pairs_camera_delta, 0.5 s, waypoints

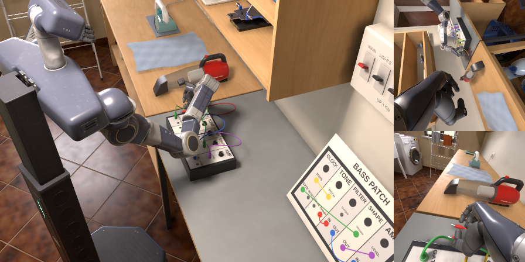R -56 -114 1823, -38 71 59, -11 -67 74, 9, tips 17 30 106, 18 64 108, 6 43 74, -10 40 66, -21 39 59. L -478 -426 1898, 62 3 78, -68 -47 56, 8, tips 18 -30 107, 18 -64 108, 7 -43 74, -10 -40 66, -21 -39 60. Base. Camera 2053, -3 -74 -67

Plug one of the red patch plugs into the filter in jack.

R: position x=-2 y=-28 z=+34 rotation rx=-0.3 ry=-0.3 rz=-1.1 grip=-1 thumb thumb_x=+0 thumb_y=+0 thumb_z=+1 index index_x=-1 index_y=+0 index_z=+0 middle middle_x=+0 middle_y=+0 middle_z=+0 ring ring_x=+0 ring_y=+0 ring_z=+0 little little_x=+0 little_y=+0 little_z=+0 | L: position x=+0 y=+0 z=+0 grip=+1 thumb thumb_x=+0 thumb_y=+0 thumb_z=+0 index index_x=+0 index_y=+0 index_z=+0 middle middle_x=+0 middle_y=+0 middle_z=+0 ring ring_x=+0 ring_y=+0 ring_z=-1 little little_x=+0 little_y=+0 little_z=+0 | base forward=+0 left=+0 turn_left=+0.0
